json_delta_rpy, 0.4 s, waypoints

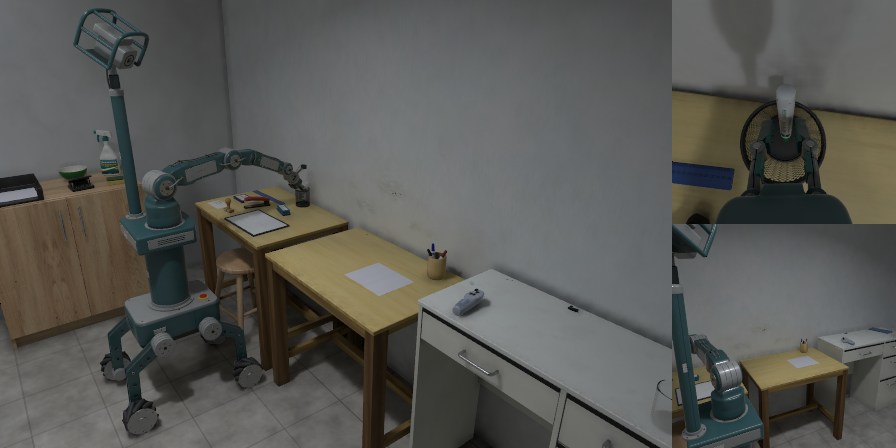R 840 172 -12, 66 13 -74, 20 -98 0, 21. Base. Camera -534 -2080 842, 54 76 -37, 82 -58 0

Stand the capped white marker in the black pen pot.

{"arm": {"position": {"x": -5.6, "y": -1.4, "z": 16.0}, "grip": 0.37}, "base": {"forward": -0.2, "left": 0.2, "turn_left": 0.0}}
